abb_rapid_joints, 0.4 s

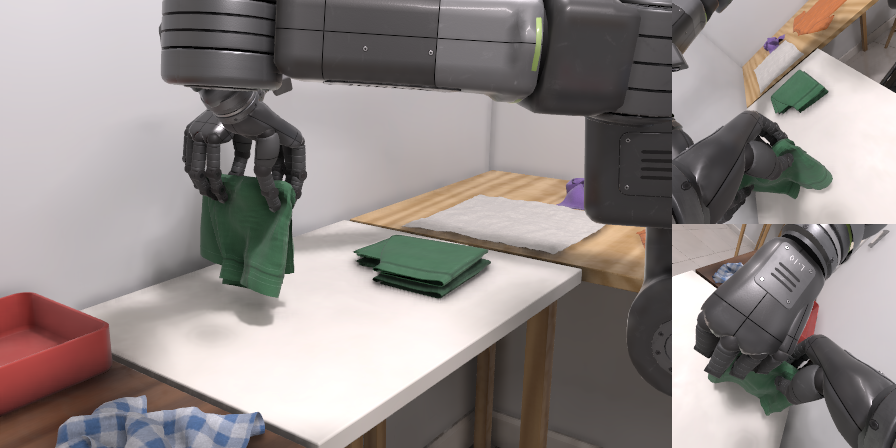R joints 94 5 -93 53 -64 59 138, 577 79 160, 0 -1 -100, 13 99 -1, 4, tips 16 41 122, 21 60 125, 4 60 124, -13 56 122, -28 58 109. L joints 100 38 -101 89 125 -60 -58, 480 92 160, 1 0 -100, 14 99 1, 5, tips 16 -40 123, 21 -61 125, 4 -60 125, -12 -57 122, -27 -57 110. Torso joints 268. Base. Camera -96 897 408, 50 -82 -27, -86 -52 -1
T_ROB_R: MoveAbsJ [94.2,5.5,-93.4,53.0,-64.1,58.7,137.7], vmax, fine, tool0;
T_ROB_R: g_MoveTo 3.6;
T_ROB_R: Set_thumb [16.4,41.4,122.1];
T_ROB_R: Set_index [20.7,60.2,124.9];
T_ROB_R: Set_middle [4.4,59.7,124.3];
T_ROB_R: Set_ring [-12.5,56.3,121.9];
T_ROB_R: Set_little [-27.9,58.1,109.4];
T_ROB_L: MoveAbsJ [99.7,37.9,-100.8,88.8,125.3,-60.0,-57.8], vmax, fine, tool0;
T_ROB_L: g_MoveTo 5.5;
T_ROB_L: Set_thumb [15.5,-40.1,123.0];
T_ROB_L: Set_index [20.9,-61.0,125.2];
T_ROB_L: Set_middle [4.5,-60.3,125.1];
T_ROB_L: Set_ring [-12.4,-57.1,122.0];
T_ROB_L: Set_little [-27.3,-56.8,109.6];
Set_torso [267.9];
Set_base [0.0,0.0,0.0];

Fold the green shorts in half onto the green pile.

T_ROB_R: MoveAbsJ [95.7,8.5,-93.6,59.2,-64.6,57.9,140.6], vmax, fine, tool0;
T_ROB_R: g_MoveTo 0.0;
T_ROB_R: Set_thumb [18.2,59.7,113.9];
T_ROB_R: Set_index [20.5,47.7,120.7];
T_ROB_R: Set_middle [4.6,55.1,122.4];
T_ROB_R: Set_ring [-12.5,56.1,121.8];
T_ROB_R: Set_little [-27.9,58.0,109.4];
T_ROB_L: MoveAbsJ [101.3,39.2,-100.7,93.0,124.4,-58.9,-53.6], vmax, fine, tool0;
T_ROB_L: g_MoveTo 0.0;
T_ROB_L: Set_thumb [17.5,-61.1,113.9];
T_ROB_L: Set_index [20.2,-46.8,120.1];
T_ROB_L: Set_middle [4.1,-53.9,122.7];
T_ROB_L: Set_ring [-12.1,-55.0,121.2];
T_ROB_L: Set_little [-27.2,-57.5,109.6];
Set_base [-0.2,0.1,0.0];
